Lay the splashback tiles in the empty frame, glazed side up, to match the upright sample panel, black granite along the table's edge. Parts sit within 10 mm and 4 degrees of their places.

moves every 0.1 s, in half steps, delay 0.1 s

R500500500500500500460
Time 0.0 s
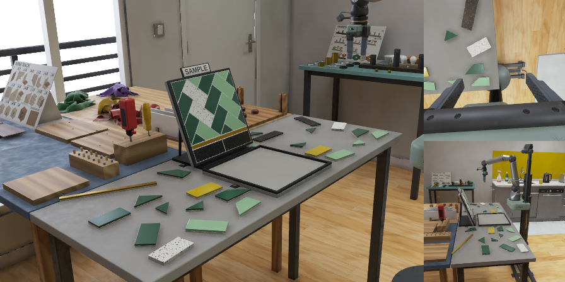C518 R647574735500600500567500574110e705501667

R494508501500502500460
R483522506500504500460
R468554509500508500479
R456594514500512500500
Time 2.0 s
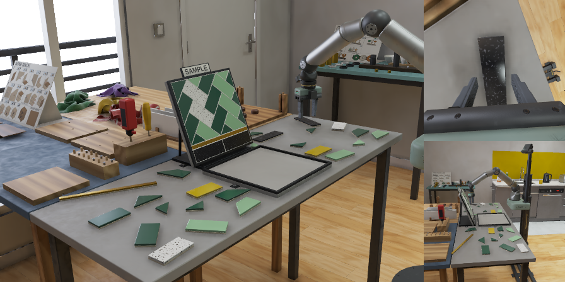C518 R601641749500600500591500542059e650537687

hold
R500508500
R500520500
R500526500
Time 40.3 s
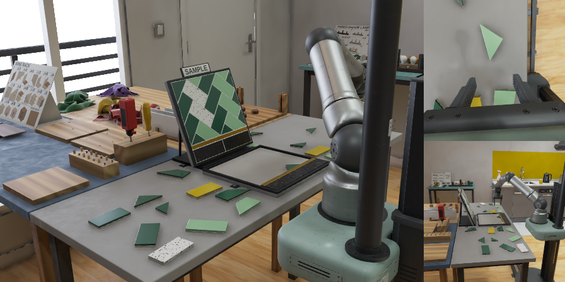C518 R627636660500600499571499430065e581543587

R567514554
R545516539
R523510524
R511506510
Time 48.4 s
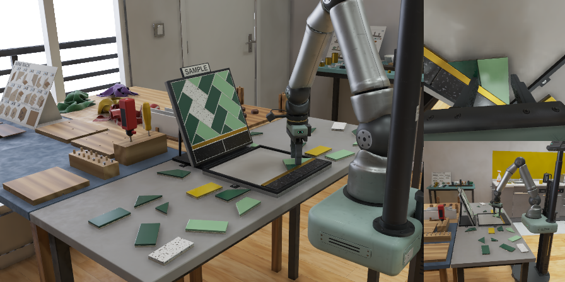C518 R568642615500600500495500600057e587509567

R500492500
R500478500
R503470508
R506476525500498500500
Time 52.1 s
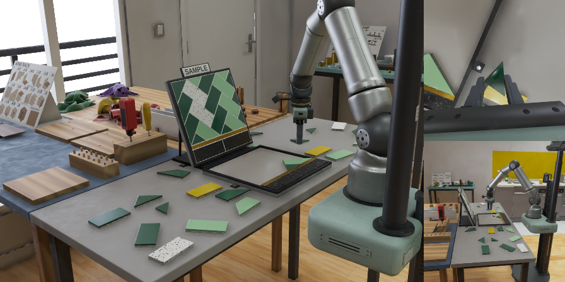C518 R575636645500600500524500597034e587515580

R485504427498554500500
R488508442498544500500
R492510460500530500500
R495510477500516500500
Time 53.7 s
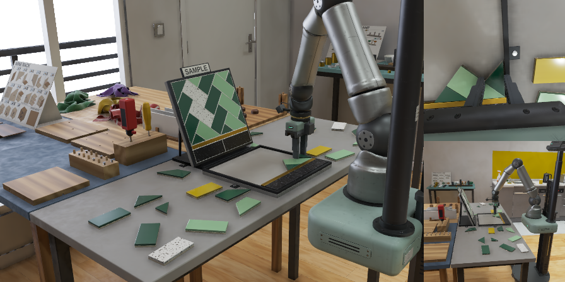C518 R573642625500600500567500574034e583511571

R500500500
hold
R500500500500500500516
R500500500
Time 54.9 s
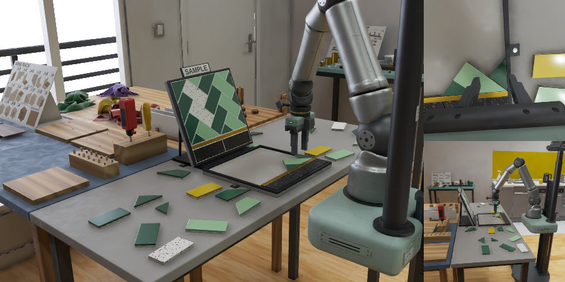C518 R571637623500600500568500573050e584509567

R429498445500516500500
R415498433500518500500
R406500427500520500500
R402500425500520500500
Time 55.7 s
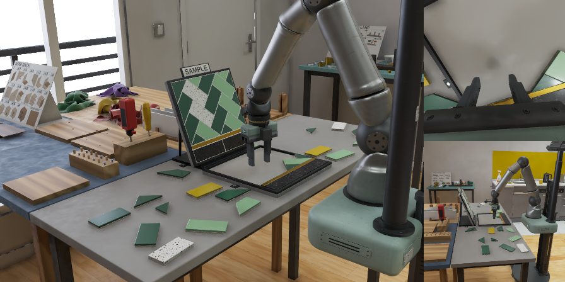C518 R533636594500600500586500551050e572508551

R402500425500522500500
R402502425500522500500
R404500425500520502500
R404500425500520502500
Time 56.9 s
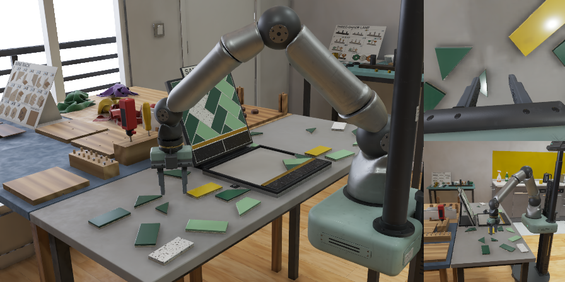C518 R470638545500600500600500506050e541525525

R465518475500506502500
R484520487
R494524497
R500522500
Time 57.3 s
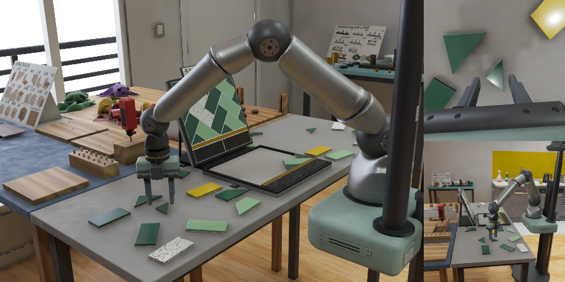C518 R463643540500600500600500502050e535532522

R502516500
R500510500
hold
hold
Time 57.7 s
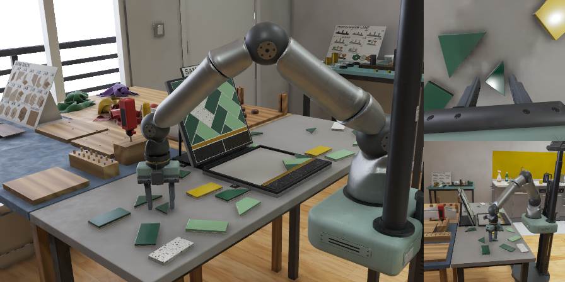C518 R463646540500600500600500502050e534534522

hold
R500498500500500500460
R500500500500500500460
R500500500500500500465
hold
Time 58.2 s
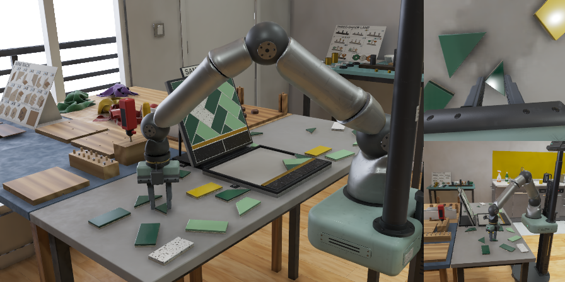C518 R463646540500600500600500502034e534534522

R500490500
R500474500
R509462505500504500500
R524458514500508500500
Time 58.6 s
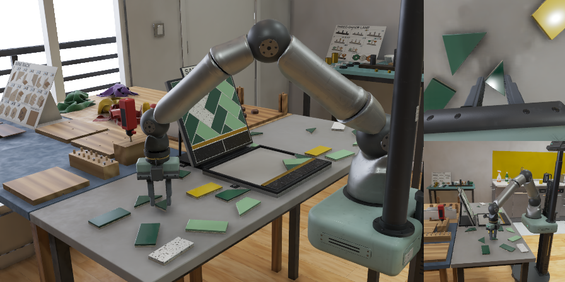C518 R463643540500600500600500502034e535532522

R547464525500514500500
R569478537500520500500e542458504
R586490545500526500500e546458507
R598496551500528498500e549458513
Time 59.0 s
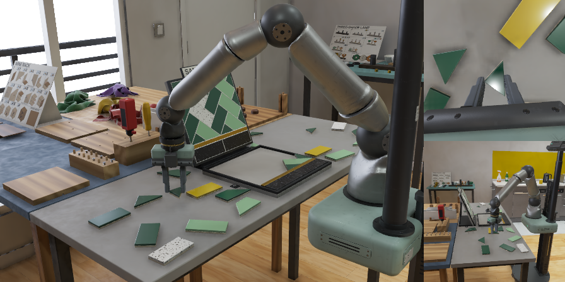C518 R475636547499600500599501489034e543524523

R605500554500530498500e550460518
R607500556500532500500e550462519
R607500556500532500500e549466521
R607500556500532498500e549470523
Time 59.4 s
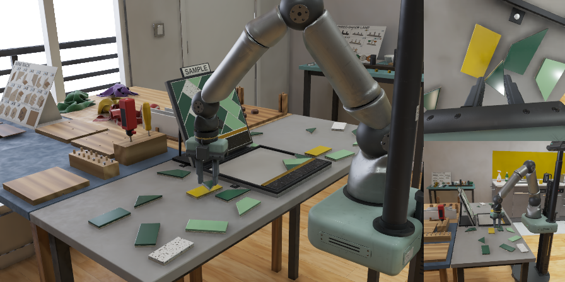C518 R498636559499600500594501466034e554515527

R605500554500530498500e549474523
R605498554500530498500e547476523
R599502553500530500500e541480522
R590506548500526500500
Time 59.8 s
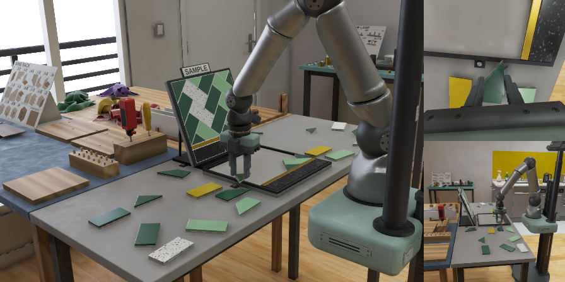C518 R519636569500600500585500447034e565508532

R571510537500520498500
R549512525500514498500
R526510514500508498500
R509504505500504500500
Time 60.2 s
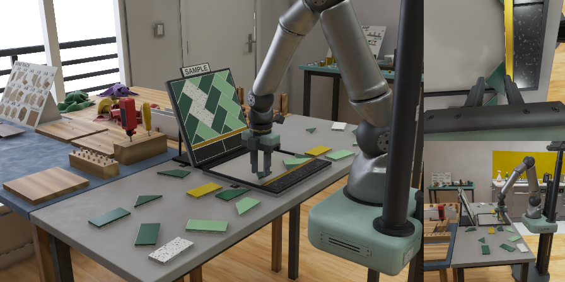C518 R536638578500600500575500433034e570506536

hold
R500500500
hold
R500504500
R500512500
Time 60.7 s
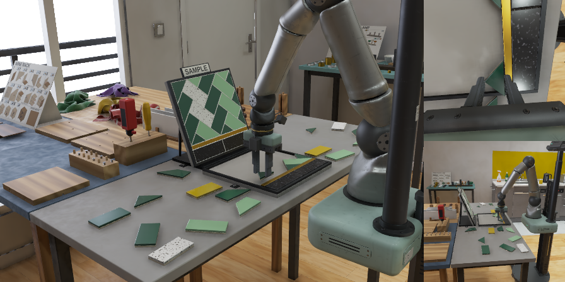C518 R536638578500600500574500433034e570506537

R500516500
R500516500
R500512498
R501506494
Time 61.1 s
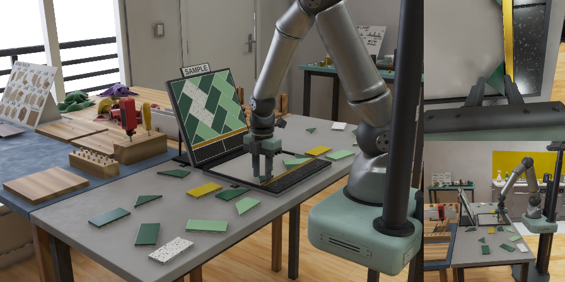C518 R536642578500600500574500433034e567508538

hold
hold
hold
R500500498500498500531
hold
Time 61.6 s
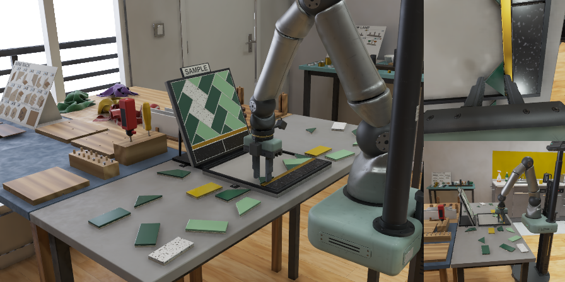C518 R536642578500600500574500433034e567508538

R500500500500500500500
hold
R500490500
R500476500
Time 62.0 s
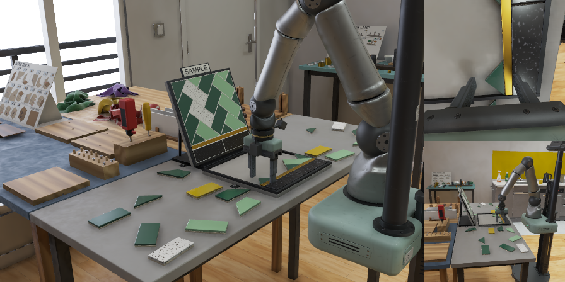C518 R537642577500600500574500433065e567508538

R496472489
R487478468500498500500
R473488437
R461498407500496500500
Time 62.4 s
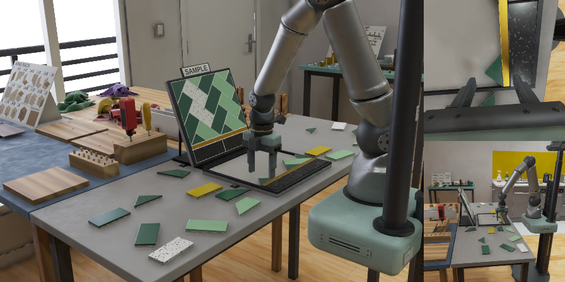C518 R535637574500600500575500434065e572506535

R453508392500494500500
R454516390500494500500
R459520407500496500500
R471518433500496500500
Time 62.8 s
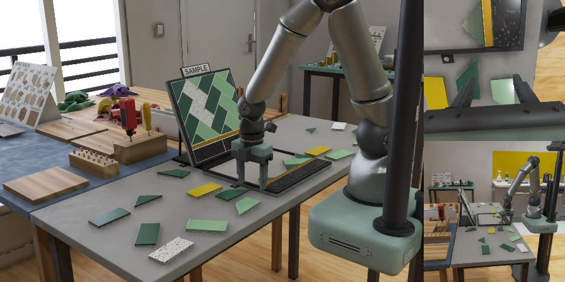C518 R526638552500600500577500436065e571506526

R485518461
R494524485
R498524498
R500520502
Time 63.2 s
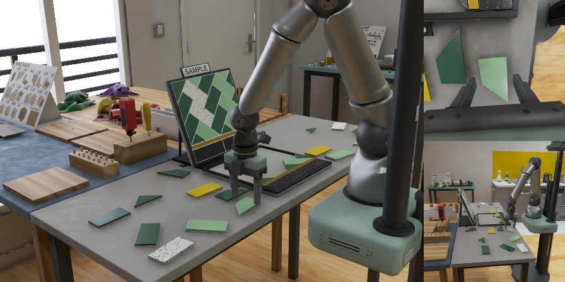C518 R522643542500600501578500438065e567508521

R500512500
hold
hold
hold
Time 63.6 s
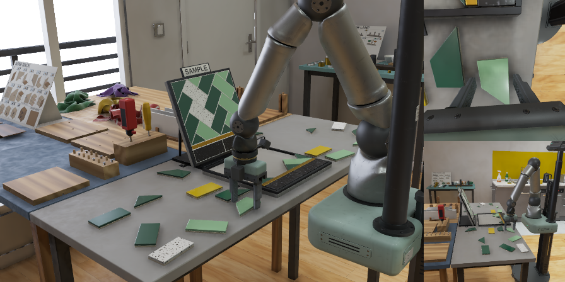C518 R521646542500600500578500438065e564510521

R500500500500500500460
R500500500500500500460
R500500500500500500460
R502500500500500500490
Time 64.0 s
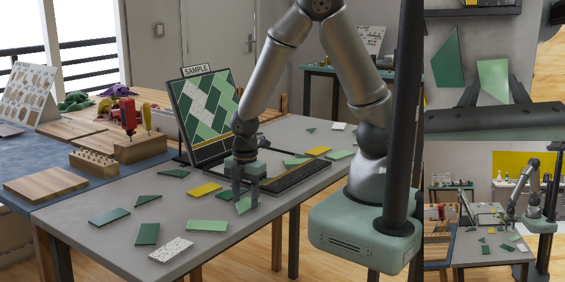C518 R521646542500600500578500438050e564510521

R500484500500500500490
R500458500500500500490
R501448504500494500500
R506460513500484500500
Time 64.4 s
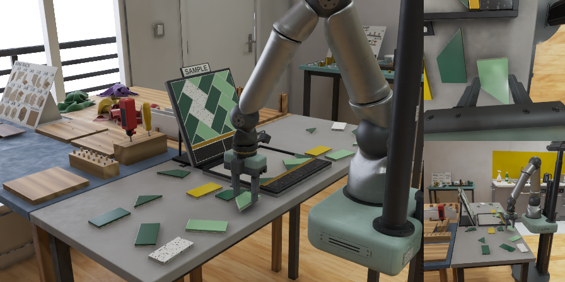C518 R522641542500600500578500438050e568508521

R509476522500470500500
R515490533498454500500
R518498541500442500500
R521502548500434498500
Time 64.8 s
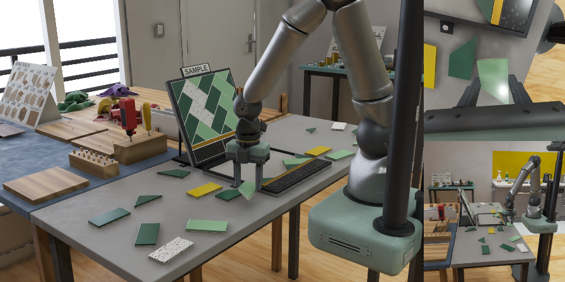C518 R524635548500600500593500463050e574505526

R523500550500428498500
R523500552500426500500
R523500550500428500500
R523500550500428500500
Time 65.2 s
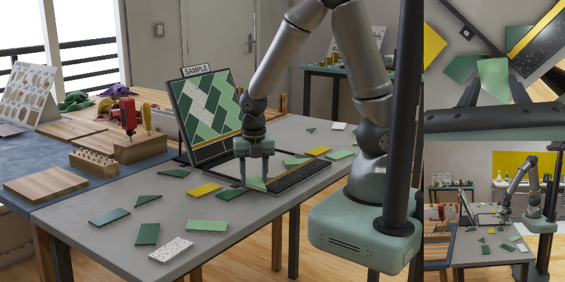C518 R529636558500600500600500509050e576504532

R523500550500428500500
R523498550500428500500
R523498550500426500500
R523500552500426500500
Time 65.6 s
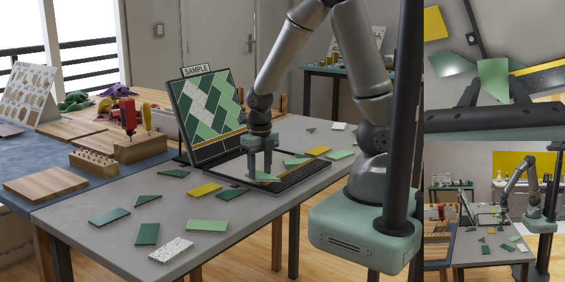C518 R534636570500600500575500566050e578504539

R523500552502428500500
R523500550502428500500
R521502548500430500500
R520504543500438498500e495506519
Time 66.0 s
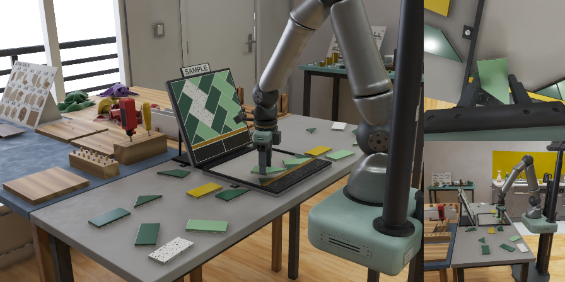C518 R539636580500600500535500593050e579504544

R515508533500452498500
R509510522502466500500
R506510515502480500500
R503504505500492500500
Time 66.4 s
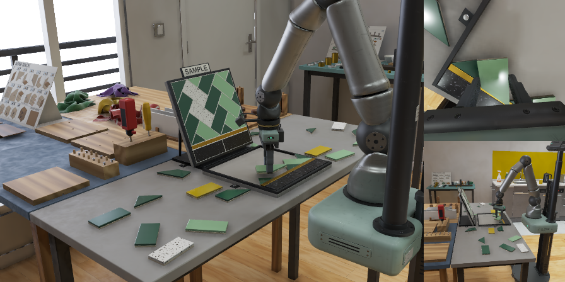C518 R542638588500600500496500600050e578505549

hold
hold
hold
R500508500
R500516500
